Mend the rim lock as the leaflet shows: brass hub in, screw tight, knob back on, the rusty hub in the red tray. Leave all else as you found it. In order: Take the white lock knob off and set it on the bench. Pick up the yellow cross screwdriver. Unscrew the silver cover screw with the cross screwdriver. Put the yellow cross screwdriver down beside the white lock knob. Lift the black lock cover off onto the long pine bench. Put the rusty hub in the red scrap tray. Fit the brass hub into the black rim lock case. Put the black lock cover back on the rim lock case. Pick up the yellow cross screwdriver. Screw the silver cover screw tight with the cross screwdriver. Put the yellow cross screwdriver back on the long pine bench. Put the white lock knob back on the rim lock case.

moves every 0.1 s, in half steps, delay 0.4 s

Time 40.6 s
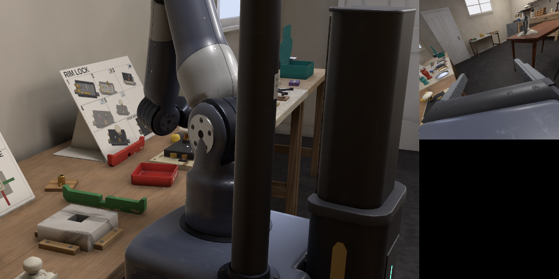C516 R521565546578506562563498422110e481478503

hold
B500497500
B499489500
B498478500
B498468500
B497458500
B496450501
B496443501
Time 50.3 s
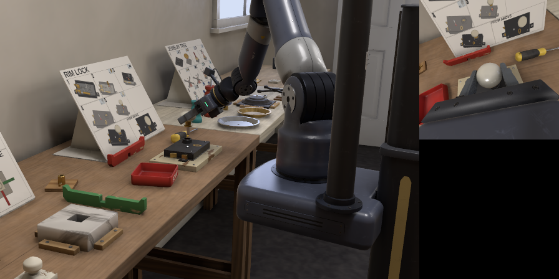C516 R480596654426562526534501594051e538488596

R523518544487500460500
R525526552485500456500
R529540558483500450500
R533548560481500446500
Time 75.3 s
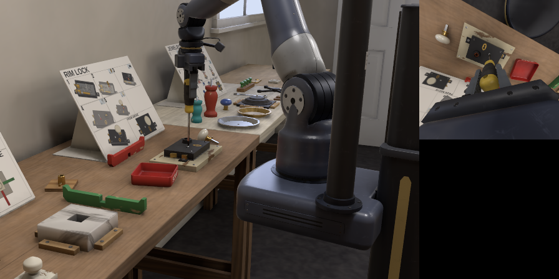C516 R486578638500600500526500403033e530479578

R498498494498616502500
R496498494498614502500
R496498496500616500500
R496500496500616500500
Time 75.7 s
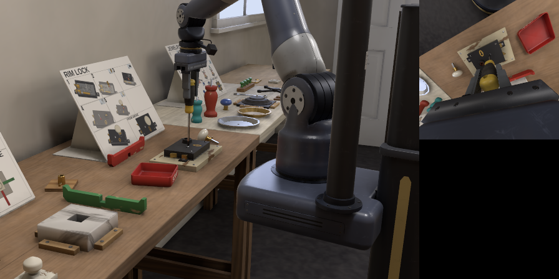C516 R486578636500600500443500418033e530479577

R496500498500616502500
R496498500500614502500
R494498500500616500500
R494500500500616500500
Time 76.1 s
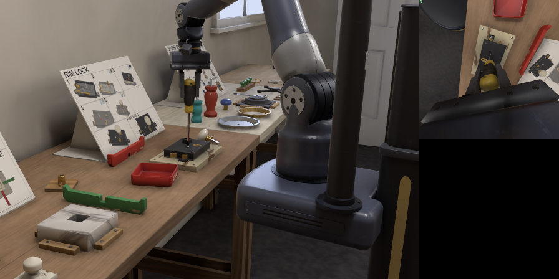C516 R485578635500600500400500501033e529479577

R496500502500614500500
R498498504500616502500
R500498506500614502500
R502498506500614500500
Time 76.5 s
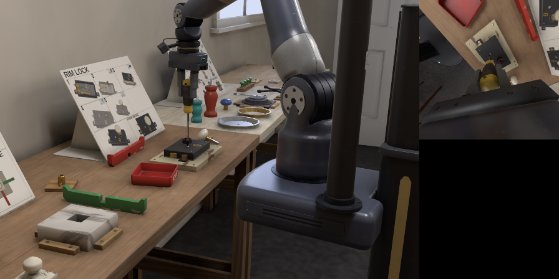C516 R484578636500600500427501569033e529479577

R502500506500614500500
R502502504502608500500
R502508502502568500500
R500514500500524500500
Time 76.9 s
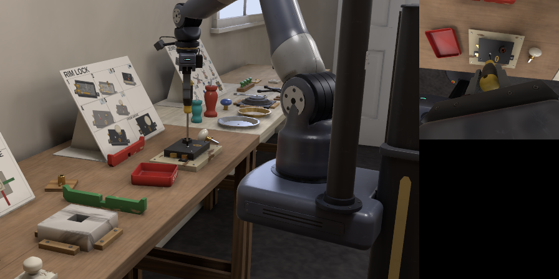C516 R484578637500600499516501599033e528480578

hold
hold
hold
R502510496500450500500
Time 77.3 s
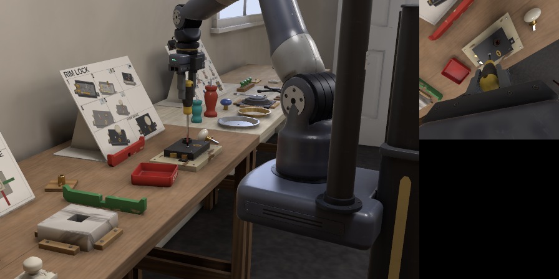C516 R484579637500600500562500578033e528480578

R502508494500402500500
R502508494500384500500
R502508494500382498500
R502508494500382498500
R504508494500380498500
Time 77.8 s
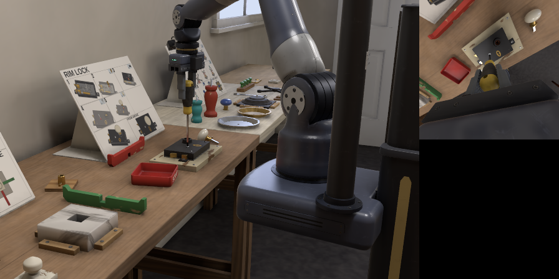C516 R484579637500600500552500585033e528480578

R506508494500380500500
R508508496500382500500
R506508498498380498500
R506508498498382498500
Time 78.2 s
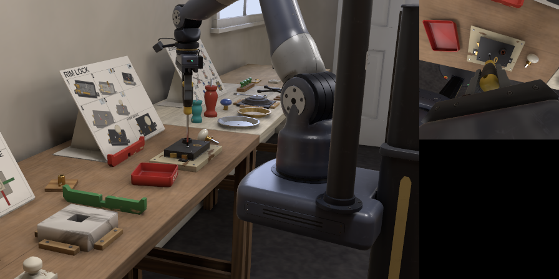C516 R484579636500600500459500591033e528480577

R508508498500384498500
R508508500500380498500
R506508502500382498500
R506508502500382498500
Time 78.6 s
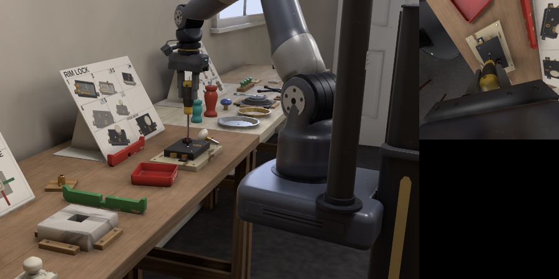C516 R485579636500600500404500528033e529479577

R506508502500382498500
R504508504500380498500
R502508504500382498500
R502508504500382498500
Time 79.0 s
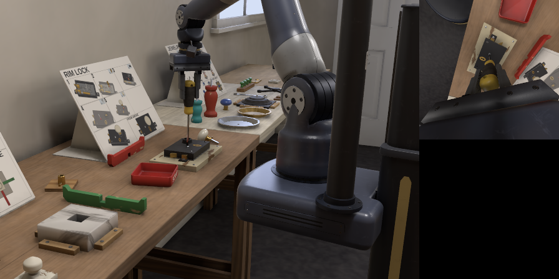C516 R486579636500600500416500445033e530479577

R502508504500382498500
R500508504500384498500
R498508504500382498500
R498506502500390498500
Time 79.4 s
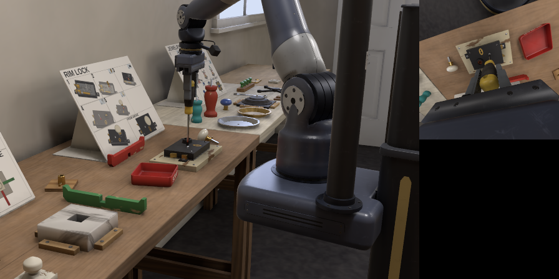C516 R486579637499600500478500402033e530479578

R500500500502434498500
R502492498502488498500
R504492498500548500500
R506494496500592500500
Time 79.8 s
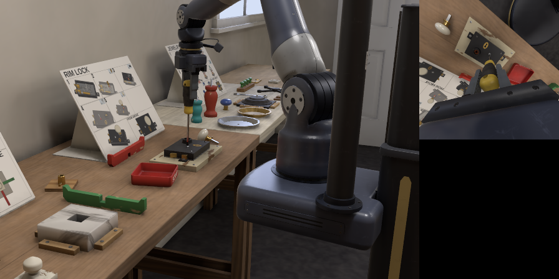C516 R486579638500600499568500427033e529480579

R506498496500610500500
R504498494500614500500
R504498494498614502500
R502498494500614502500
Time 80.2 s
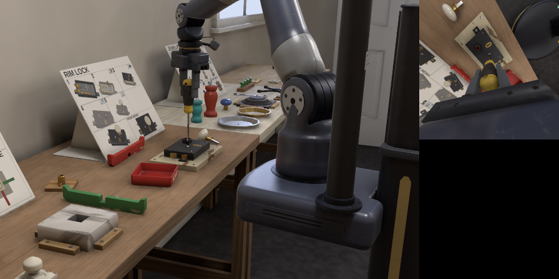C516 R486578638500600500570500428033e529479578

R500500494500614502500
R498500494500616500500
R498498494498616500500
R498498496500614502500
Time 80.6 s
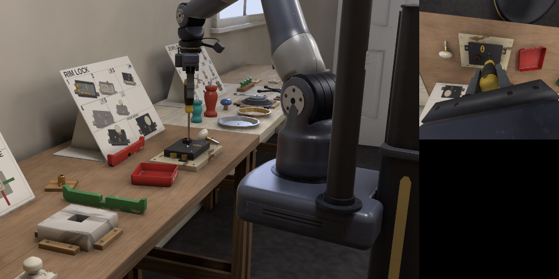C516 R486578637500600500493500400033e530479577

R496498496500614502500
R496498496500614502500
R496500498500616500500
R496500500500614500500
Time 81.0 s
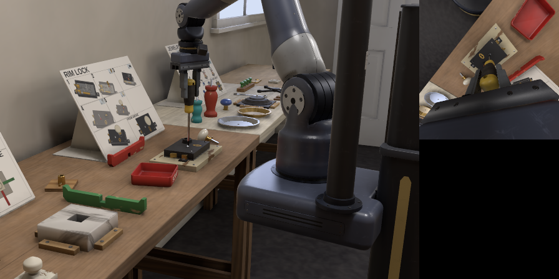C516 R486578636501600499419500441033e530479577

R494498502500614502500
R496498502500614502500
R498498502500616502500
R498500504500616500500
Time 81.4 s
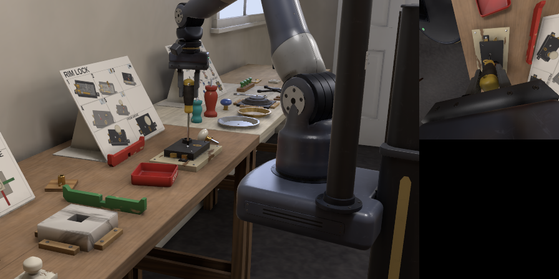C516 R485578636501600500406501533033e529479577

R500498504500614500500
R500498504500614500500
R502500506500614502500
R502504506500610502500
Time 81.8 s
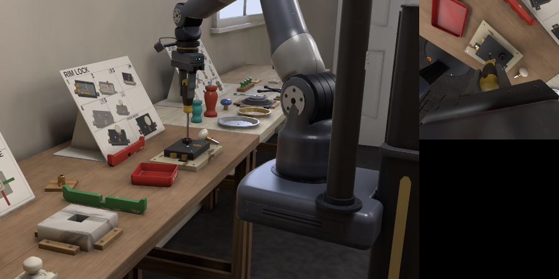C516 R484578636500600500454500589033e529479577

R502508502500568500500
R500510500
R502508498500504500500
R502508498
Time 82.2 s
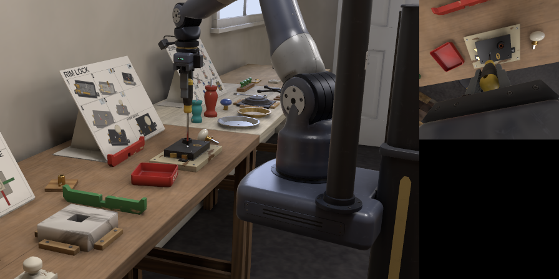C516 R484578637500600499536501593033e528480578

hold
hold
R500508496500450500500
R500508494500402498500
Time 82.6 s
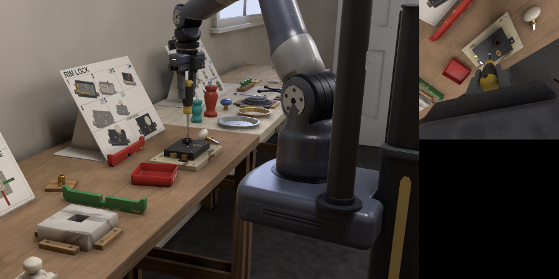C516 R484579638500600500563500578033e528480579

R500508494500382498500
R502508494500380500500
R504508494500382500500
R504508494500384500500
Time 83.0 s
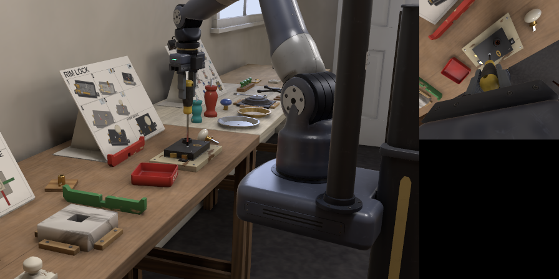C516 R484579637500600500544500590033e528480578

R504508494500382498500
R506508496500380498500
R508508496500382500500
R508508498500384500500
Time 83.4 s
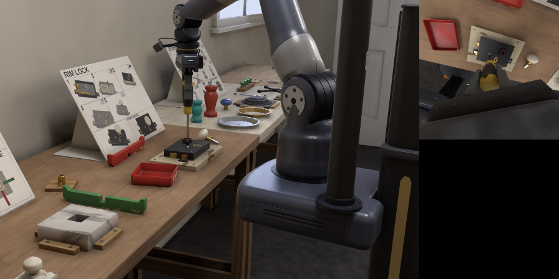C516 R484579636500600500459500591033e528480578

R506508498500382498500
R506508500500380498500
R506508502498382498500
R506508502498382498500
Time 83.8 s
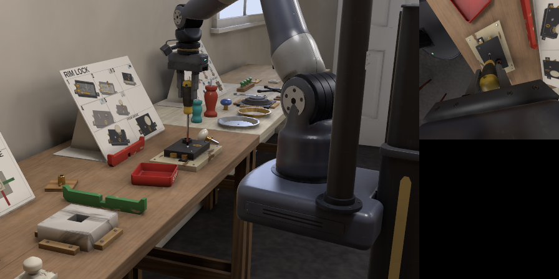C516 R485579636500600500407500538033e529479577

R506508502500380498500
R506508502500382498500
R504508504500384498500
R502508504500382498500
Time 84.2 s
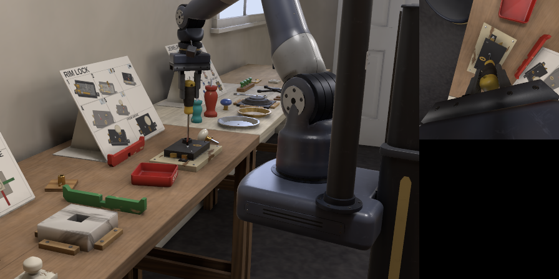C516 R486579636500600500417500445033e529479577

R500508504500382498500
R500508504500382498500
R500508504500382498500
R498506502500392498500
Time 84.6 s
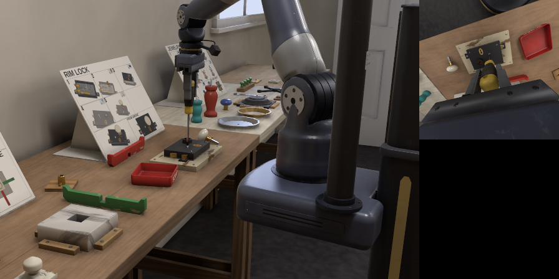C516 R486579637499600500489500401033e530479578

R500500500500434498500
R502492498500488498500
R506492498500546500500
R506494496500592500500
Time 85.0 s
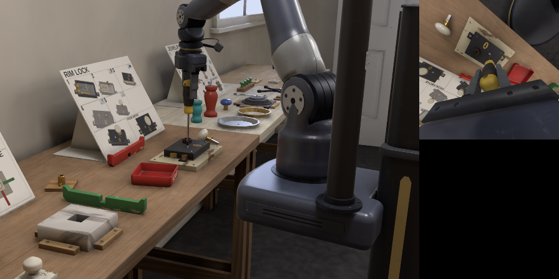C516 R486579638500600500560500420033e529480578

R504498496500610500500
R504498494500612500500
R504498494500614502500
R502498494500614502500
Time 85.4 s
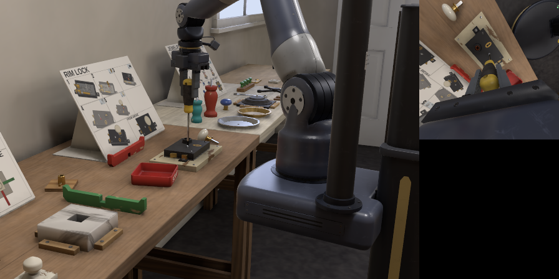C516 R486578638500600500563500422033e529479578

R500500494498616500500
R498500494498616500500
R498498494500614502500
R498498494500614502500
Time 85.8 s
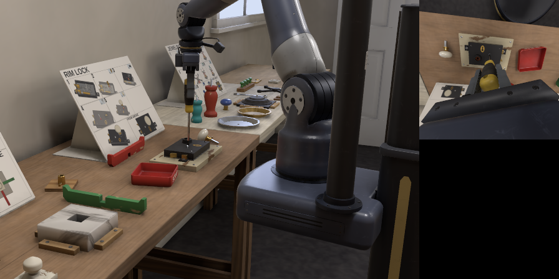C516 R487578637500600500483500401033e530479577

R496498496500616500500
R494500498500614500500
R494500498500612502500
R496498500500616502500
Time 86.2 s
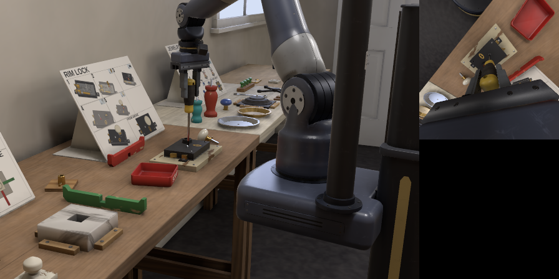C516 R486578636500600500414500450033e530479577

R496498502500616500500
R496498502500616500500
R498500502500616502500
R500498504500614502500
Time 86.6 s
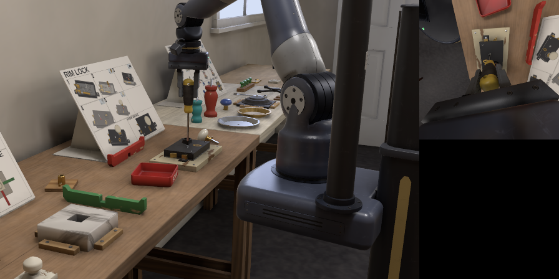C516 R485578636500600500405500532033e529479577

R500498504500616500500
R500498506500616500500
R500500506500614500500
R502502504500606500500
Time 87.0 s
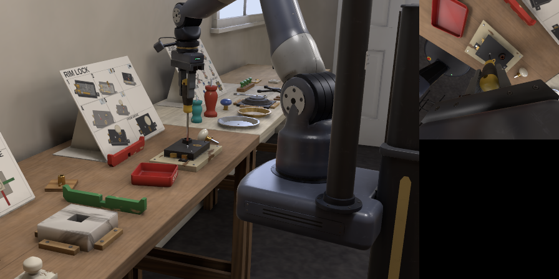C516 R484578636500600500453500588033e529479577

R502508502502568500500
R502512500
R502508498500504500500
hold
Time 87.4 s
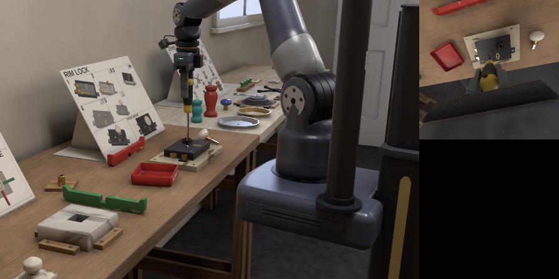C516 R484578638500600499546500589033e528480578

hold
R502508498500450500500
R500508496500402498500
R500508494500384498500
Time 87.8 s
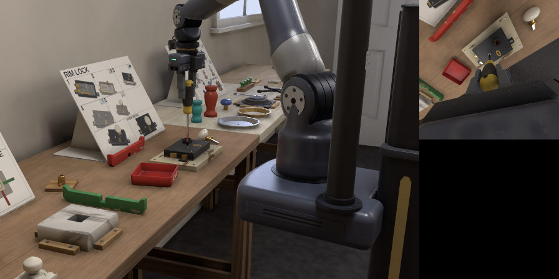C516 R484579638500600500563500577033e528480578

R502508494500382498500
R504508494500380500500
R504508494500380500500
R506508494500380498500
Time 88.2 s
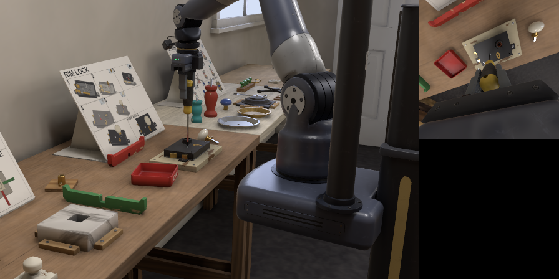C516 R484579637500600500533500594033e528480578

R506508494500382498500
R506508496500384498500
R508508498498382498500
R508508500498382498500
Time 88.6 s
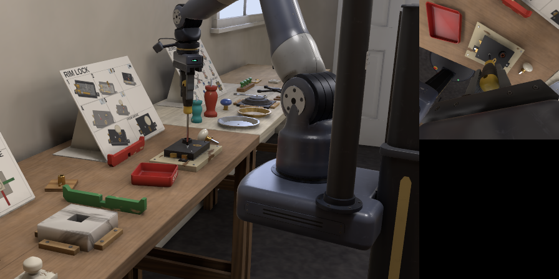C516 R484579636500600500449500586033e528479577

R508508500500382498500
R506508500500384498500
R506508502500382498500
R506506504500380498500
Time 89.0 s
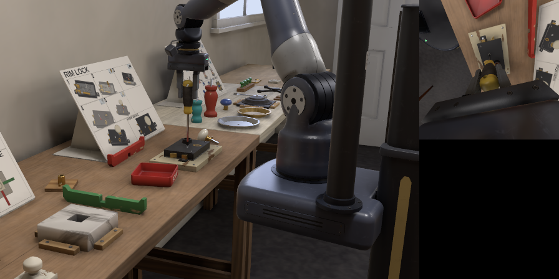C516 R485579636500600500400500506033e529479577

R506506504500382498500
R504508504500382498500
R502508504500382498500
R502508504500382498500
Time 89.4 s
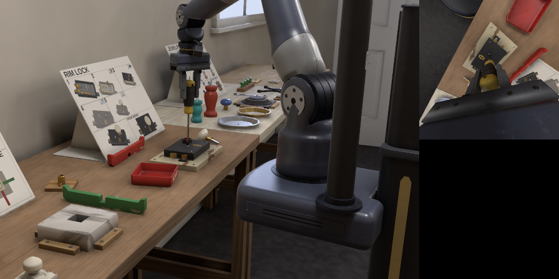C516 R486579636500600500431500428033e530479577

R500508504500382498500
R498508504500382498500
R498506502500390498500
R500500500500434498500
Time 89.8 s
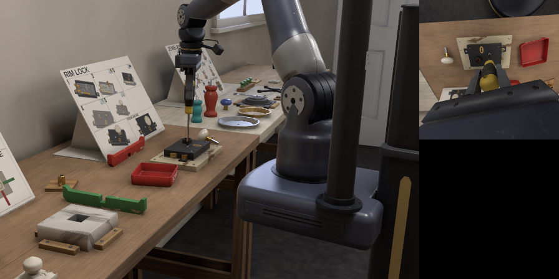C516 R486579637499600500500500400033e530479578

R502492498500488498500
R504492498500546500500
R506494496500592500500
R506498496500610500500
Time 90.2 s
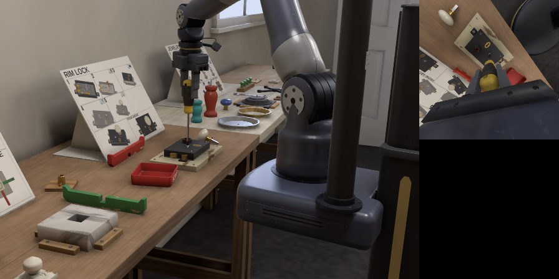C516 R486578638500600500578500438033e529480578

R504498494500614500500
R502498492500616502500
R500498492500614502500
R500498494498614502500
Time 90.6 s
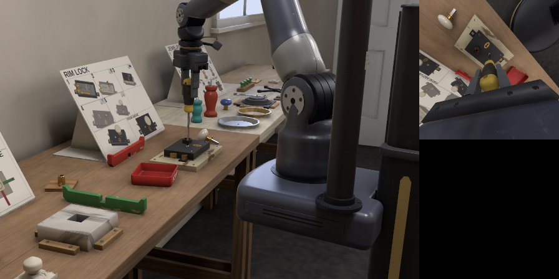C516 R486578638500600500554500416033e530479578

R498498494498616500500
R498498496500616500500
R496500496500614500500
R496500496500616502500
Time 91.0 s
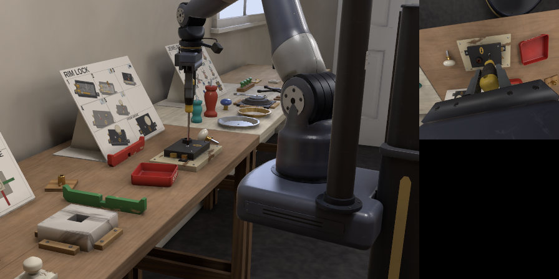C516 R486577636500600500462500407033e530479577

R496498498500614502500
R496498498500616502500
R496498500500616500500
R496500502500614500500
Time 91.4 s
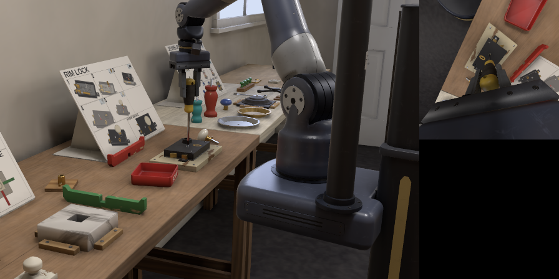C516 R486578636501600499405500469033e529479577

R496500504500616500500
R498498504500616502500
R498498504500614502500
R500498504500616500500
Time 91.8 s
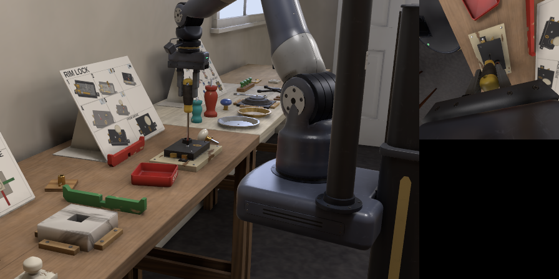C516 R484577636500600500414501552033e529479577

R500500504500616500500
R502500506502614500500
R504502504502606500500
R502506502500566500500
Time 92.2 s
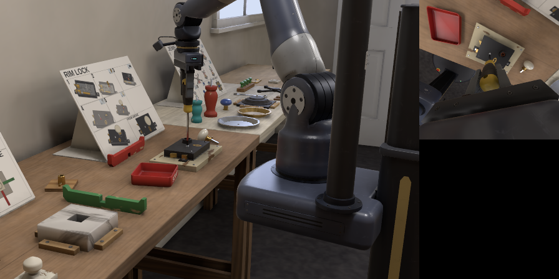C516 R484577636500600499473501596033e529479577

R502510500500524500500
R502508500500504500500
hold
hold
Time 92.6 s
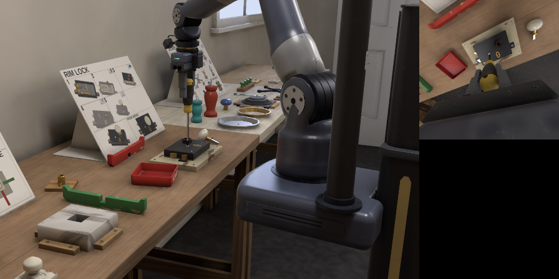C516 R484578638500600500554500584033e528480578

R500508496500450500500
R500508494500402498500
R500508494500382498500
R502508494500382500500
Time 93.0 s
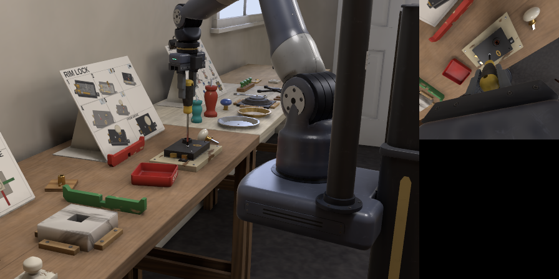C516 R484578638500600500563500578033e528480579

R504508492500382500500
R504508492500380498500
R504508494500382498500
R506508496500380498500
